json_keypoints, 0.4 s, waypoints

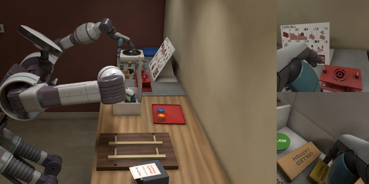R 622 81 32, 0 0 -100, 100 6 0, 35, tips 23 20 153, 22 96 154, 9 55 81. L 647 532 246, 18 -29 -94, -86 -51 -1, 119, tips 22 14 152, 30 -130 154, 6 -130 154. Base. Camera 521 -1605 866, 9 91 -40, 100 -9 3
{"right": {"points": [622.2, 80.7, 151.5, 594.7, 79.3, 31.5, 650.1, 82.4, 31.6], "thumb": [23.0, 19.7, 153.0], "index": [21.8, 96.3, 154.5], "middle": [8.9, 54.7, 81.2]}, "left": {"points": [625.4, 567.0, 358.8, 587.5, 496.4, 245.6, 707.1, 567.2, 246.7], "thumb": [21.5, 13.5, 151.9], "index": [29.9, -129.7, 153.6], "middle": [5.8, -130.2, 154.5]}, "base": [0.0, 0.0, 0.000]}

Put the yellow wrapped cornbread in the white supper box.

{"right": {"points": [622.1, 80.6, 152.2, 594.6, 79.2, 32.1, 650.0, 82.3, 32.2], "thumb": [23.5, 19.3, 153.2], "index": [21.4, 97.1, 154.7], "middle": [8.9, 54.7, 81.1]}, "left": {"points": [625.3, 566.9, 358.9, 587.3, 496.5, 245.6, 707.0, 567.2, 246.9]}}
